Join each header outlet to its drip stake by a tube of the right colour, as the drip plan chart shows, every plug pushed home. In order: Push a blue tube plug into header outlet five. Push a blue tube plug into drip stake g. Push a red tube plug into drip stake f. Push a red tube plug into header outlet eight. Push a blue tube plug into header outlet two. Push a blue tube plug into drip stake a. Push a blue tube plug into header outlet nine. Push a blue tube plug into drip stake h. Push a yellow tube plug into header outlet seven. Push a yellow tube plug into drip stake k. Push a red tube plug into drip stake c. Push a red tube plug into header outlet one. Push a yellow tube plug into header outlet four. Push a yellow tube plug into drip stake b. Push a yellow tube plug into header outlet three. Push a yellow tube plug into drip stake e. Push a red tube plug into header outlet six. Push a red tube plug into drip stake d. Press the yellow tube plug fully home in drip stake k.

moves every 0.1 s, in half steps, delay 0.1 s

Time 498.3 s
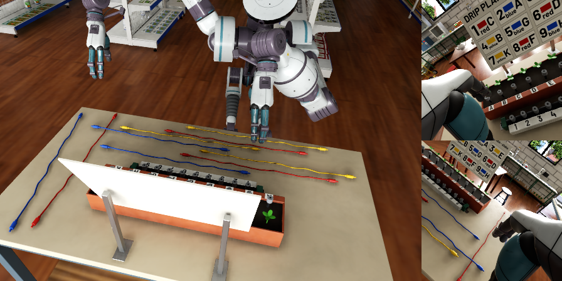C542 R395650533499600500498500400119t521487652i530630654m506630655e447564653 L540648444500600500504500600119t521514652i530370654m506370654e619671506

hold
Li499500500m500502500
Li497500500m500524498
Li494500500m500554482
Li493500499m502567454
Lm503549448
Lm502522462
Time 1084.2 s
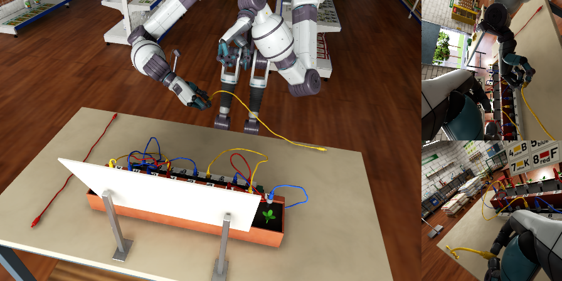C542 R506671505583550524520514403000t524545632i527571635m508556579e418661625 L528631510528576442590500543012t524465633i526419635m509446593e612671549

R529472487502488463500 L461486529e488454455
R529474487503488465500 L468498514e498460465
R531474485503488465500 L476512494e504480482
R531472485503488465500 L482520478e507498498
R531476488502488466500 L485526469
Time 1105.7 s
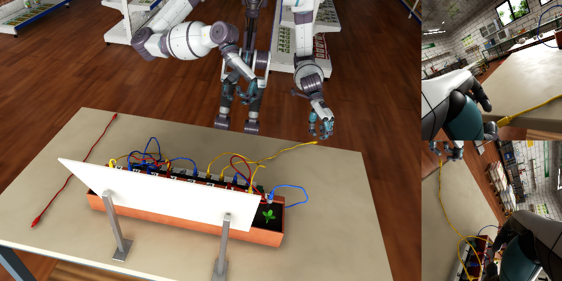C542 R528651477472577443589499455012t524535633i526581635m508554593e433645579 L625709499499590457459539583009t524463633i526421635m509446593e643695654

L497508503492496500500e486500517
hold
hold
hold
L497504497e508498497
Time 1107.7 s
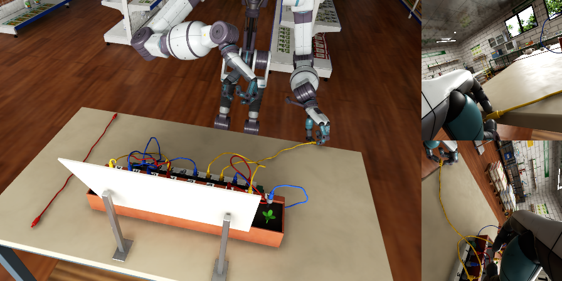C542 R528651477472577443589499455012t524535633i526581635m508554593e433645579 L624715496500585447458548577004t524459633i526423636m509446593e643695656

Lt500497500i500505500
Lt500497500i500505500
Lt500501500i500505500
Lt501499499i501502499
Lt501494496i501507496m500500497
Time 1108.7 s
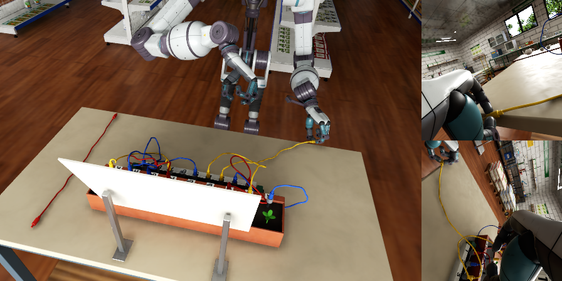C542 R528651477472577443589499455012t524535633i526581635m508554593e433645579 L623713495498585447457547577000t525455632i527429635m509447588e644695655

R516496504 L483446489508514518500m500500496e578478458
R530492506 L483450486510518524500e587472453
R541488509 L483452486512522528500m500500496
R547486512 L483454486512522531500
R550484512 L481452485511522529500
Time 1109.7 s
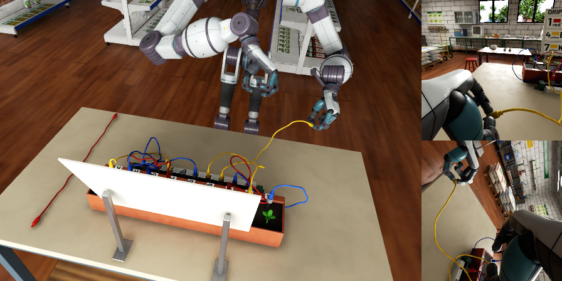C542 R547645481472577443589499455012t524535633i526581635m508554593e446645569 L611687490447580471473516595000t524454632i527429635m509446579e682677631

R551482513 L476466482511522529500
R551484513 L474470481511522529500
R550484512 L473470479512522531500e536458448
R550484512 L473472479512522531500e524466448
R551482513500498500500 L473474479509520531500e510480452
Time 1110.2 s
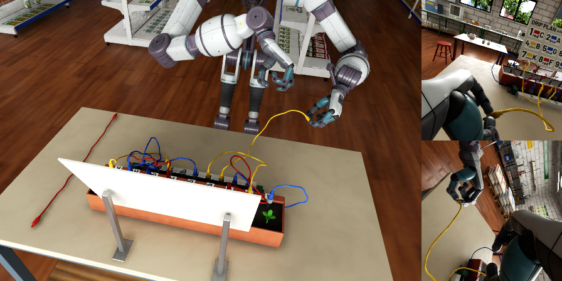C542 R561640485472577443589499455012t524535633i526581635m508554593e457644561 L603677486424565492490502600000t524454632i527429635m509444579e694666617

R551484513 L471476481511520529500e493498455
R548484510 L471474481511520529500e479510455
R545486505 L470470480511520529500
R538498498500500500500 L470474480511520529500
R527508489 L468476481511522529500
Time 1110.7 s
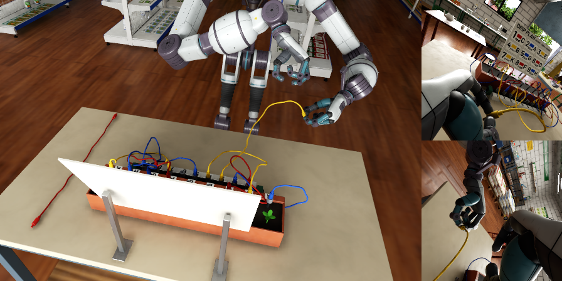C542 R574636487472577443590500456012t524535633i526581635m508554593e468642555 L594669482410543513510492599000t524454632i527429635m509444579e692665605

R518512481 L468474481511522529500
R514518474 L467474480511520529500
R514522474 L467476480511520529500
R514524474 L468476481511520527500
R514522474 L471478484510518524500
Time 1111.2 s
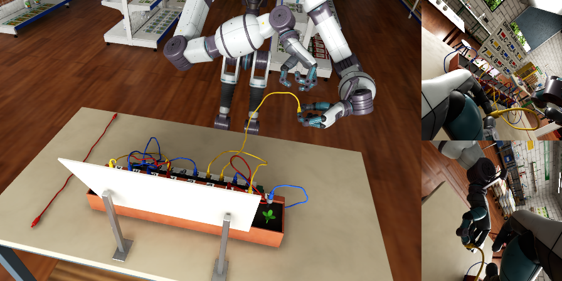C542 R580640482472577443589500455012t524535633i526581635m508554593e473643554 L586661478407515534532489594000t524454632i527429635m509444579e677673592

R511520474 L477482489508514518500
R509518479 L486490495505508513500
R507514484 L493494499
R505508489 Lt502489496
Rt501502499
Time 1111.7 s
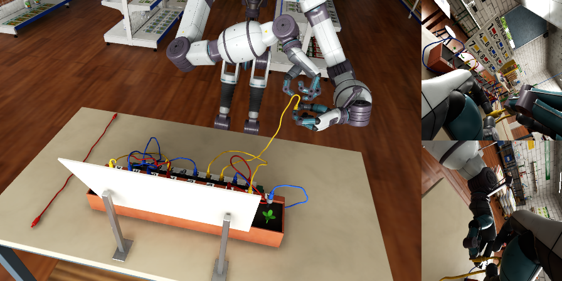C542 R583645476472577443589500455013t524534634i526581635m508554593e476644553 L581656475410499544544489589000t524454632i527429635m509444579e668676584

hold
L499500499500502500500t502491496i503511493
Lt501495498i501508496
Lt501497499i501506497
hold
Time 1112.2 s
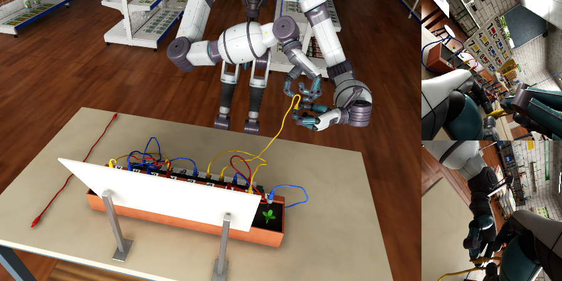C542 R583645475472577443590499456012t524535633i526581635m508554593e476644554 L581656475411499545545489589000t524454632i528428635m509444579e668676584

hold
L500502503
Rt500501500
hold
hold
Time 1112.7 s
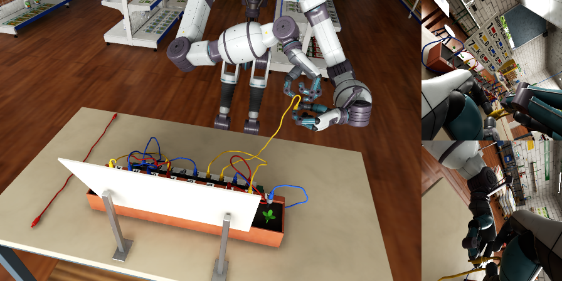C542 R583645475472577443590499456012t525535633i526581635m508554593e476644554 L581656476411499545545489589000t524455633i527428635m509444579e668676584

hold
hold
Rt499501500
R501504499
R500510497501500501500
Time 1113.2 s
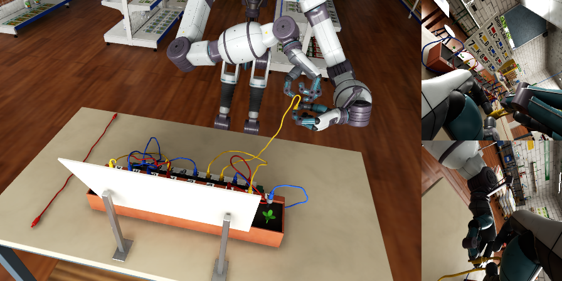C542 R583645475472577443590499456011t524536633i526581635m508554593e476644554 L581656476411499545545489589000t524455633i527429635m509444579e668676584

R500516494503500503500
R500522492503500503500
R498526490503500503500
R498528490503500503500 Lt500494498
R498524490503500503500t501500500
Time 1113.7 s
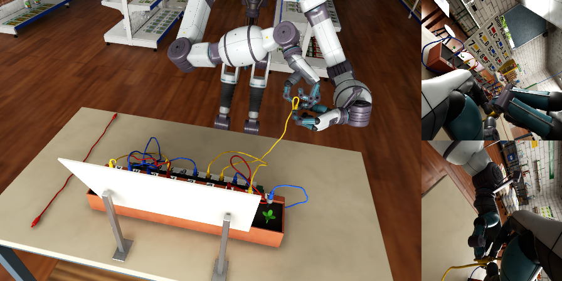C542 R583650474470578444589503455011t523536633i526581635m508554592e477645554 L581657476411500545545489589000t524455633i527428635m509444579e668676584

R498520493503500503500
R500514494m500500501 Lt501494497i502507496
R500506497
Lt501492497i502508496
Rt501500500 Lt500494498i500506497
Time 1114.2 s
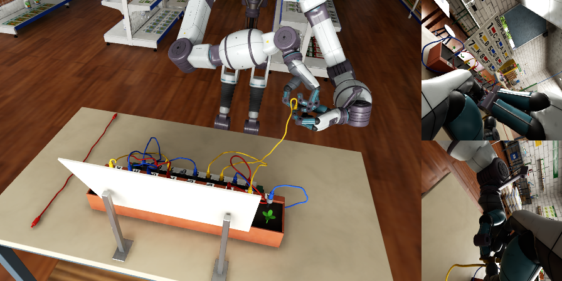C542 R583654472469578446589505456011t524536633i526581635m508554593e478645554 L581656476411500545545489589000t525455633i528428635m509444579e668676584

Rm500501501
hold
Li501507497
Rt500499500
Rt499499500m500500499
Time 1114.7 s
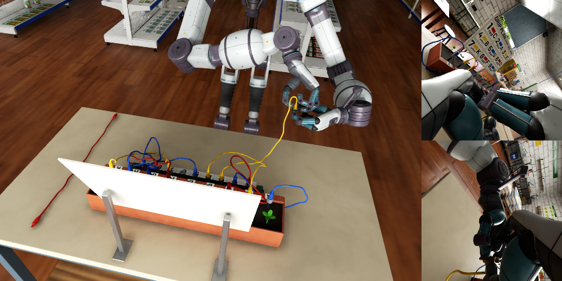C542 R582654472469578446589505456012t525535633i526581635m508555594e477645554 L581656476411500545545489589000t524454633i527428636m509444579e668676584

Rt499501500i500499500
Rt499505500i500495500
hold
Rt500499500i501495500
Ri500495500
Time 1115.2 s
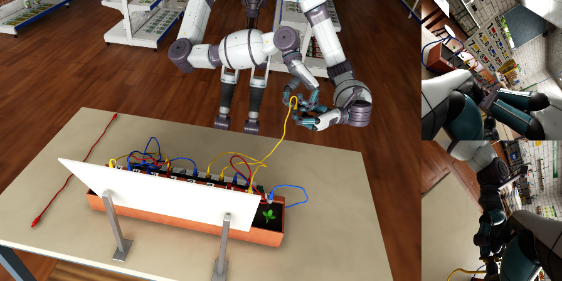C542 R582654472469578446589505456008t524537634i526577635m508555593e477645554 L581656476411500545545489589000t524454633i527428636m509444579e668676584

Ri500495500 Lt501494497
Ri500495500
Ri501495500
Ri501495500
Ri501495500
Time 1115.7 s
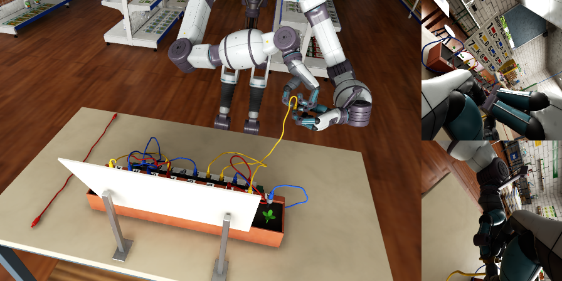C542 R582654472469578446589505456007t524535633i527570635m508555593e477645554 L581656476411500545545489589000t524454633i527428636m509444579e668676584

Ri500495500
Ri500495499
Rt500501500i500499500
Rt500507498i501494497m500500498
Rt501513495i502489493m500499496
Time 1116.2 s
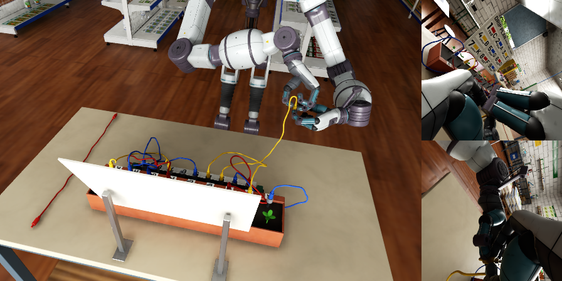C542 R583654472469578446589505455005t524535634i528566636m508555593e478645554 L581656476411500545545489589000t524454633i527428636m509444579e668676584

Rt501517493i503485490
Rt501517493i503485490m500500496
Ri503485491m500500496
Rt502516494m500500496
Rm500500496
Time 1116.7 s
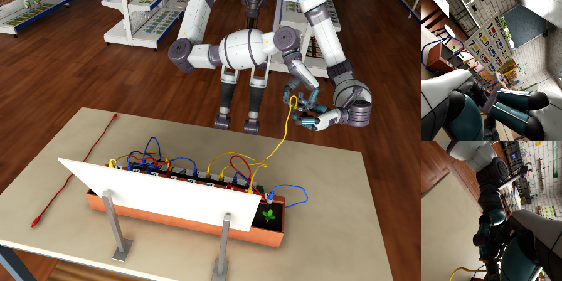C542 R583654472469578446589505455001t524538633i528565635m508555588e478645554 L581656476411500545544489589000t524455633i527429636m509444579e668676584

hold
Ri503484490m500500496 Lt501495498i501505498
Lt500498499i500502499
Lt500501500i500499500
Rt502517493m500500496
Lt500501500i500499500
Lt500501500i500499500
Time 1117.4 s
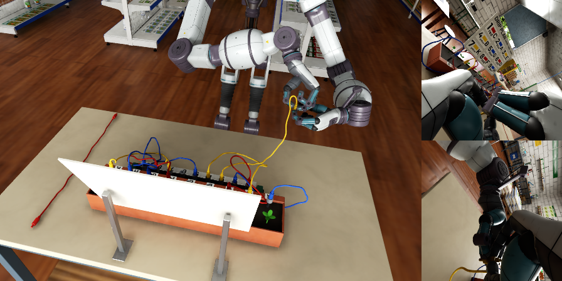C542 R583654472469578446589505455001t524538633i528564635m509556583e478645554 L581656476411500545545489589000t524456634i527427636m509444579e668676584

Rm500500497 Lt500503500i499497500
Lt501507499i499492499m500501504
Lt501509499i499491499m500502508
Lt500506500i499495500m500502509
Lm500501509
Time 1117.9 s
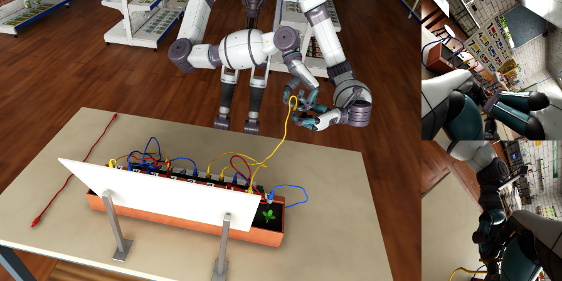C542 R582654472469578446589505456002t523538633i528564635m509556579e477645554 L581656476411500545545489589009t524462633i526420635m509445582e668676584

Lm500500506
Lm500499504
R499494499 L504502498
R494488497500502500500 L510502496m500500501
R480486486500504500500 L515502493
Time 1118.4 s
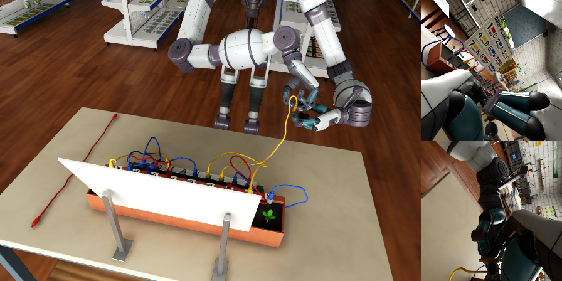C542 R582654472469578446589505456001t523538633i528564635m509556579e477645554 L581657476411500545545489589013t524465633i526419636m509446592e668676584

R463488475499506499500 L520504488
R438496460497508497500 L524506487
R421504450497510497500 L522506485
R411510443497514497500 L512506484499500499500
R412510444496514496500e454496514 L500508480497500497500
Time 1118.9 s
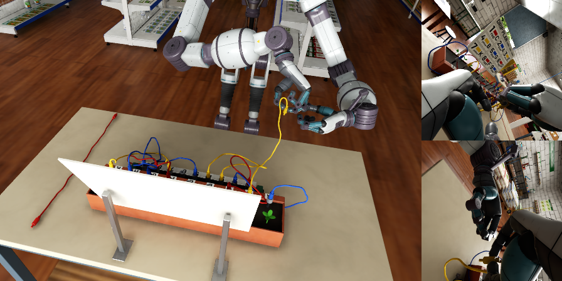C542 R570652464467578447586503450001t523538633i528564635m509556579e471644555 L586658473411500545545489589012t524465633i526419636m509446592e669675582

R411510443494514497500 L484510476496500496500
R409510441496512499500 L470512474494498494500
R411510443497512497500 L460514473494498492500
R410510444496514496500 L460514473494500492500
R410510444494514497500 L460514473493500493500
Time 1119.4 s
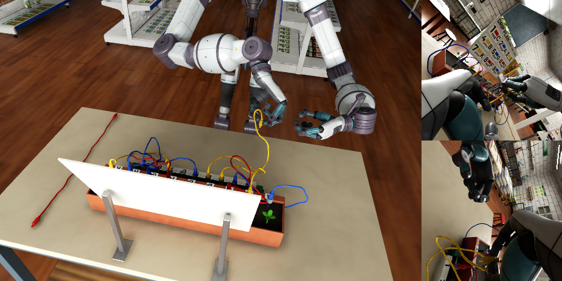C542 R546655449462577449580499439001t523538633i528564635m509556579e460643559 L581661466410505544544491590012t524465633i526419636m509446592e665674576

R411510443494512497500 L460514473493498493500
R411508443496512496500 L460514473493498493500
R411510443496514496500 L458512471493498493500
R411510443494514497500 L458514471494498492500
R412510444496512499500 L460514473494498492500
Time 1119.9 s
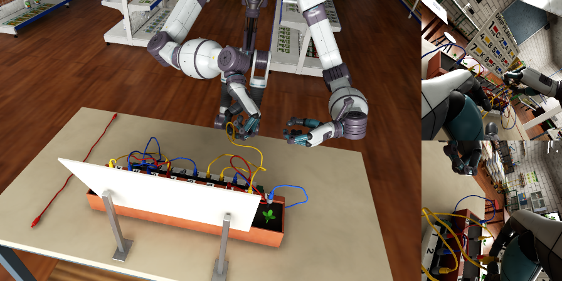C542 R522657433459577451571494430001t523538633i528564635m508556579e454642561 L570665459411513543543494590012t524465633i526419636m509446592e657673568

R412510444496512499500e486484498 L461514471493500493500
R411510443494514497500 L460514473493500493500
R412514444496514496500 L460514473493498493500
R421518447496512496500 L460514473494498492500
R438526455496508499500 L461514471494498492500
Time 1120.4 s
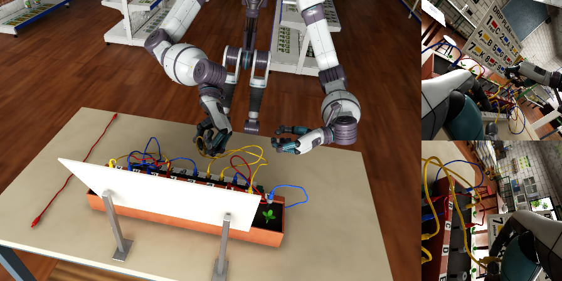C542 R498661418455577455562490422001t523538633i528564635m508556579e452638560 L559669451412522542543497590012t524465633i526419636m509446592e649672561

R455538463497506500500 L460512473493498493500
R475550474 L461514474493498493500e477488475
R492554482 L465510475493498493500
R501544490 L476508482494500494500
R501530493 L483508489
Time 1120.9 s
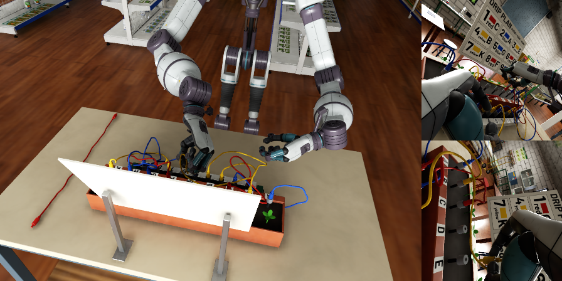C542 R487671409453577456558488419001t523538633i528564635m509556579e456639559 L549673444413530540542499591012t524465633i526419636m509446592e642669553

R500514497 L491502495499498499500
hold
hold
hold
hold
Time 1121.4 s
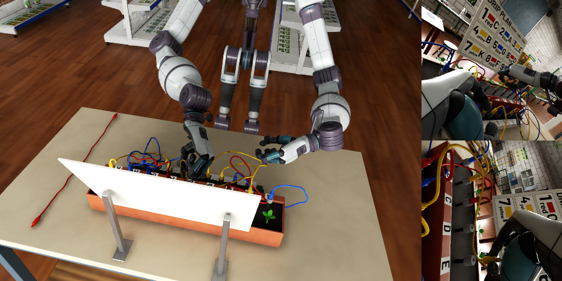C542 R487675408453576455558488419001t523538633i528564635m509556579e457640559 L547674442413531539541500591012t524465633i526419636m509446592e640668552

R501506496503500500500
R503510491507500498500
R503510489
R501508487503500500500
R498508487
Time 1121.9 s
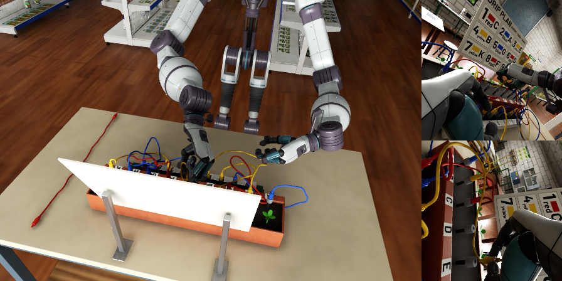C542 R488677406454578458558490419001t523538633i528564635m508556579e459638557 L547674442413531539541500591012t524465633i526419636m509446592e640668552

R498502490
R499502501
R502500510
R500498514
R500498511
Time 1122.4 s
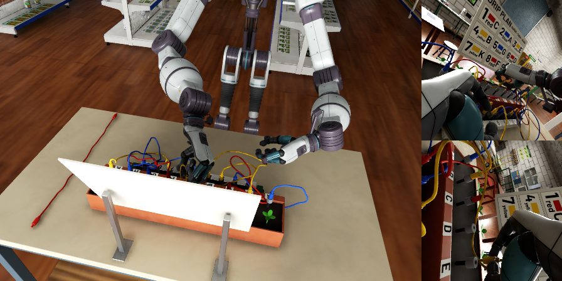C542 R487678406454578458558491419001t523538633i528564635m508556579e460638556 L547674442413531539541500591012t524465633i526419636m509446592e640668552

hold
R499500501
hold
hold
R500500500503500500500
hold
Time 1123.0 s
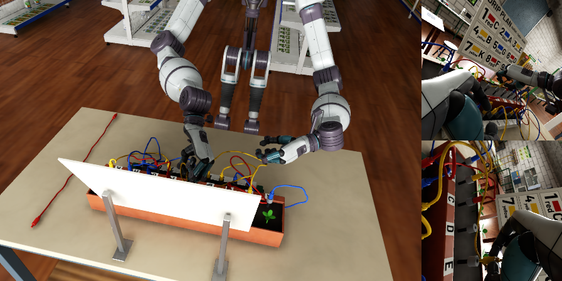C542 R487678407454578458558491419001t523538633i528564635m508556579e459639557 L547674442413531539541500591012t524465633i526419636m509446592e640668552

R501498501
R501500501503500500500
R500504500
R500506500
R501510501
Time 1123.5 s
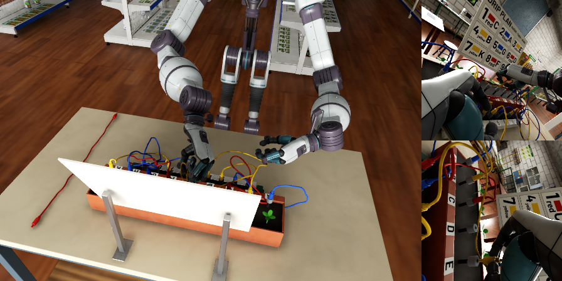C542 R487678407454579460558493419001t523538633i528564635m508556579e459638556 L547674442413531539541500591012t524465633i526419636m509446592e640668552

R500508500
R500506500
R500506500
R500506500
R500504500
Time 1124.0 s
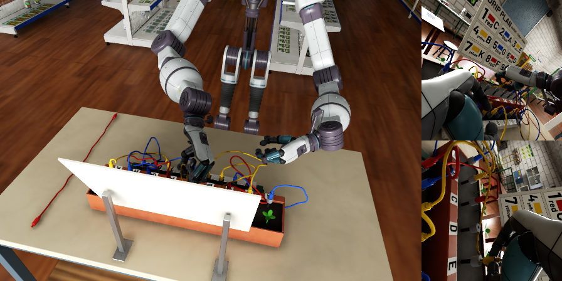C542 R487679407454579460558493419001t522538633i528564635m509556579e460639556 L547674442413531539541500591012t524465633i526419636m509446592e640668552

hold
hold
hold
R499508499
R497512497501500499500
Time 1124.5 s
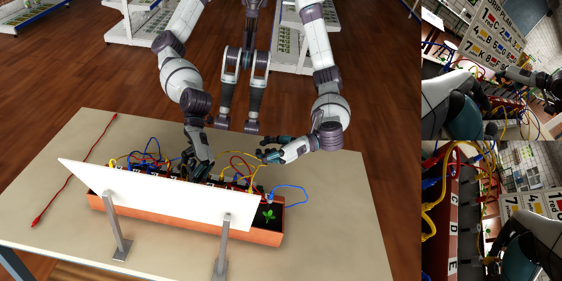C542 R488680407454579460558493419001t522538633i528564635m509556579e460639556 L547674442413531539541500591012t524465633i526419636m509446592e640668552

R497514497
R497516497
R497518500
R497522500
R496524499
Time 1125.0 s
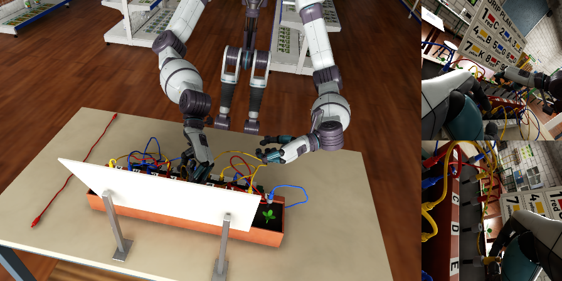C542 R488681407455580460558492419001t522539633i528564635m508556578e461639556 L547674442413531539541500591012t524465633i526419636m509446592e640668552

R497522497
R496516499
R497510500
R499506499
R499502499
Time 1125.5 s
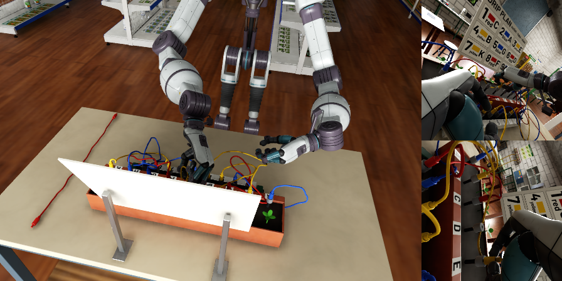C542 R488682407455580460558493419001t522539632i528564635m508556578e461639556 L547674442413531539541500591012t524465633i526419636m509446592e640669552

R499498499
R499496499
hold
hold
hold
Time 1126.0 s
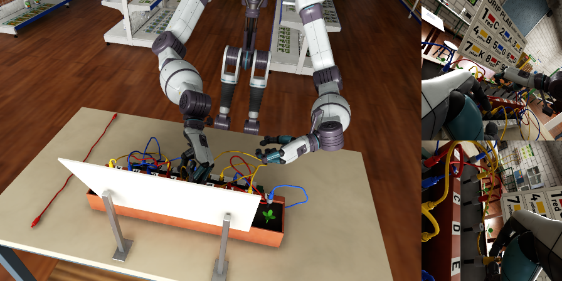C542 R488681407454580460558493419001t522538633i528564635m508556579e460639556 L547674442413531539541500591012t524465633i526419636m509446592e640669552

hold
R500500500
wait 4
Rt503513495i502492494m500500502
Rt502505498i500505498m500499506
Rt502500500i498514500m500500510
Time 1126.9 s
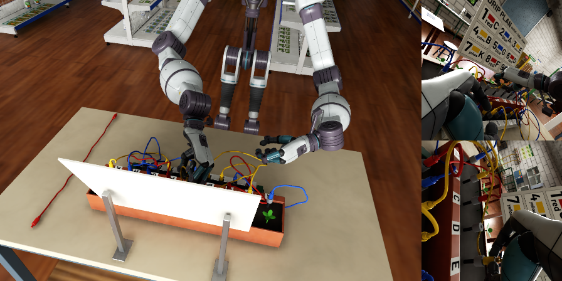C542 R487681407454579460558493419001t523538633i528564635m508556579e460639556 L547673442413531539541500591012t524465633i526419636m509446592e640668552

Rt501499500i498515500m500501510
Ri498512501m500501510
Rt500499500i499504501m500499510
Rm500499509
Ri500498500m500499507
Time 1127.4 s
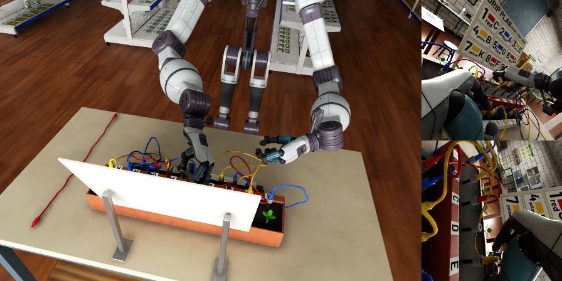C542 R488681407454579460558492419011t524537633i526581635m509555592e460639556 L547674442413531539541500591012t524465633i526419636m509446592e640668552

hold
R500502500m500499502
R502498504t501501499
R503494508t501502499
R509486514m500499499
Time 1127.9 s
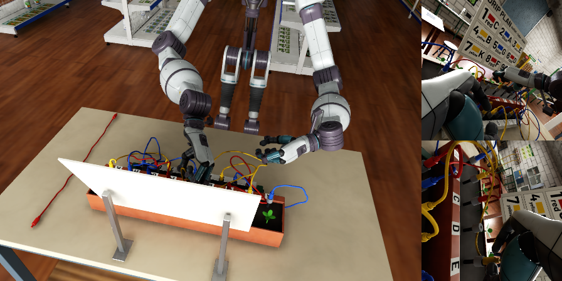C542 R488681408454580460558493419010t524536633i526579635m509554599e460639557 L547674442413531539541500591012t524465633i526419636m509446592e640668552

R513478521t500501500
R516468529m500499497
R518464536m500500497
R521460548500504497500
R521460562500508497500m500500498 L501500501
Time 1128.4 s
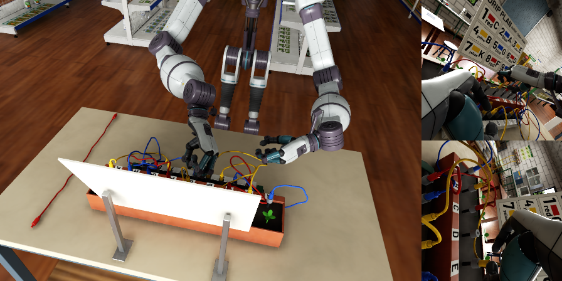C542 R491674414454579460558492419008t525538633i526579635m509553597e456641560 L547674442413531539541500591012t524465633i526419636m509446592e640668552

R522466579498514496500m500501498 L500496506496502499500
R518472592497518494500 L500488514490506496500
R510480600498524493500 L501478525483510492500
R503484602497528492500m500501499e476536546 L501470534477512492500
R494488599497532492500 L500464541473514491500
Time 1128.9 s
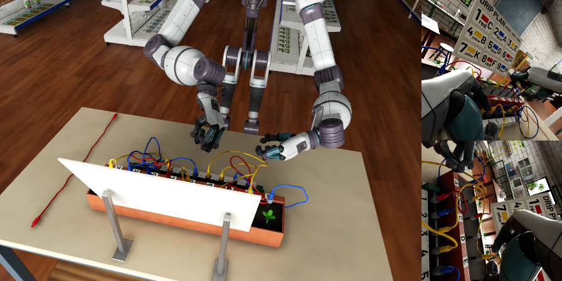C542 R495665436453581464546487412008t525538633i526579635m509554594e448649571 L547672445416537540545505589012t524465633i526419636m509446592e642668553

R481492595497534492500 L502464544471516489500
R475492593497536489500 L502462544470518491500
R471496594497538489500 L501464545470518491500
R471496594497538489500 L501464545470516491500
R470494593496538490500e491528541 L501462545471516489500
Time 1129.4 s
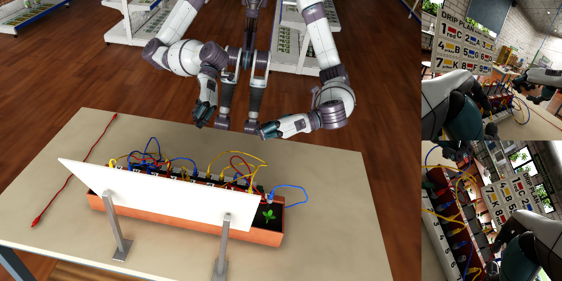C542 R491663462453584474516479403009t525538633i526579635m509555593e443660584 L548663457426555538558523578012t524465633i526419636m509446592e649667555

R470494593496538490500e492526540 L501462545471518489500
R467496590496538490500e497526538 L501462545470518491500
R460502583498538490500e495524540 L500462547470518491500
R448506575498538490500 L500464547471518489500
R435510565497538489500 L494466544471516489500
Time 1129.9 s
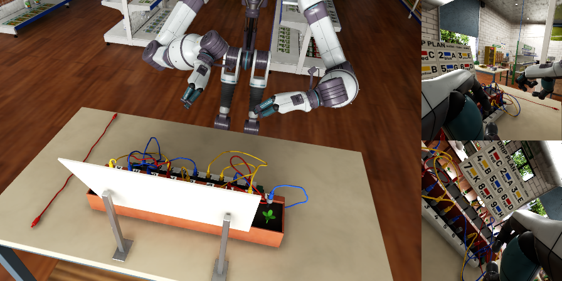C542 R482662486456589485481474405009t525538633i526579635m509555593e440667597 L549654469437572530571537560012t524465633i526419636m509446592e656665557

R425516558497538489500 L485472541471516489500
R418518554496538490500 L471476539471518489500
R416518553496538490500e480510550 L463480536471518489500
R416520553496538490500e481508549 L456486535471516489500
R416520553496538490500e484508548 L453488535470516491500
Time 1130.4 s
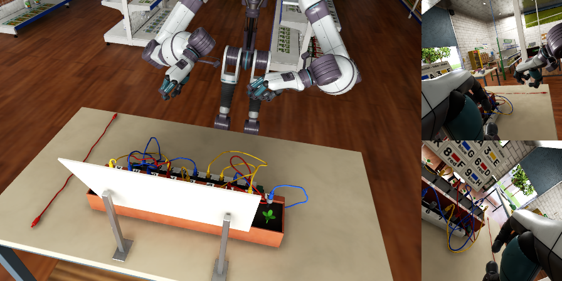C542 R462665503463593494448474419009t525538633i526579635m509555593e436672611 L544647479449585517583542537012t524465633i526419636m509446592e658662555

R416520553497538489500e488508550 L453486535470516491500
R416518553497538489500e490508551 L454488534471516489500
R416518553496538490500e491508550 L454486534469516489500
R415522554496538490500e491510550 L453490535469518489500
R415522554496536490500 L453490535471518489500
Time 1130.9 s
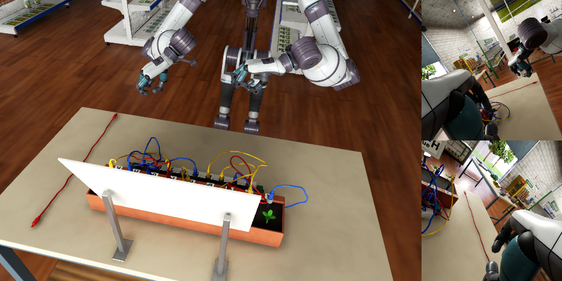C542 R441670517473596501421478443009t525538633i526579635m509555593e433674625 L532643488459591498590541513012t524465633i526419636m509446592e654660550

R416518553496536490500 L453486535471516489500
R419520550494538489500 L456488535470516491500
R423526546494538489500e525522529 L456490535470516491500
R427532536497536489500e541532515 L454490536471516489500
R433540527497536489500e550534503 L453488535470516488500
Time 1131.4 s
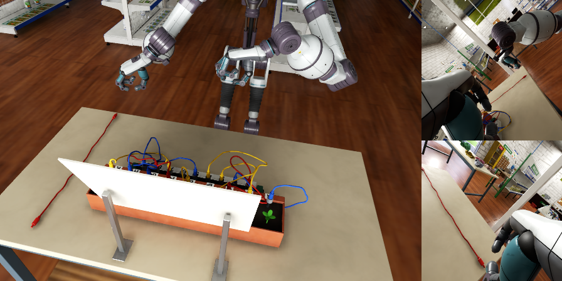C542 R419675531484599502405485473009t525538633i526579635m509555593e434678637 L519641496466591478594532488012t524465633i526419636m509446592e648657545

R437546523496536490500e544530498 L454490534469516489500
R440548520496536490500e535522495 L454490534470516491500
R441550518496536490500 L456492535471516489500
R447552515494532492500 L456486535470516491500
R461562512497524494500 L457492534473516491500
